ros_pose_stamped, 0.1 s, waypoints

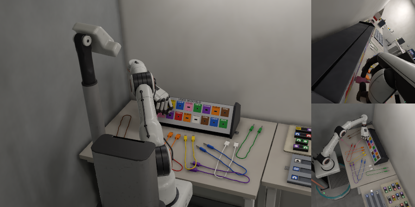R 636 225 76, -17 0 -99, -6 -100 1, 3, tips 24 50 154, 32 85 157, 9 64 89, -14 61 79, -32 60 72. Base. Camera -1006 -509 1178, 79 36 -50, 38 -92 -7
pose: {position: {x: 0.6360, y: 0.2246, z: 0.0762}, orientation: {x: 0.996, y: -0.032, z: -0.084, w: 0.003}}
gripper: {position: 0.0034}
thumb: {thumb_x: 0.0237, thumb_y: 0.0497, thumb_z: 0.1536}
index: {index_x: 0.0317, index_y: 0.0845, index_z: 0.1566}
middle: {middle_x: 0.0092, middle_y: 0.0644, middle_z: 0.0892}
ring: {ring_x: -0.0144, ring_y: 0.0613, ring_z: 0.0790}
little: {little_x: -0.0315, little_y: 0.0599, little_z: 0.0717}
base: {forward: 0.0000, left: 0.0000, turn_left: 0.000}

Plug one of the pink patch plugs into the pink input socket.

pose: {position: {x: 0.6385, y: 0.2262, z: 0.0733}, orientation: {x: 0.996, y: -0.030, z: -0.086, w: 0.002}}
gripper: {position: 0.0000}
thumb: {thumb_x: 0.0288, thumb_y: 0.0759, thumb_z: 0.1394}
index: {index_x: 0.0311, index_y: 0.0566, index_z: 0.1384}
middle: {middle_x: 0.0092, middle_y: 0.0639, middle_z: 0.0897}
ring: {ring_x: -0.0146, ring_y: 0.0614, ring_z: 0.0784}
little: {little_x: -0.0309, little_y: 0.0598, little_z: 0.0721}
base: {forward: -0.0002, left: 0.0004, turn_left: 0.000}
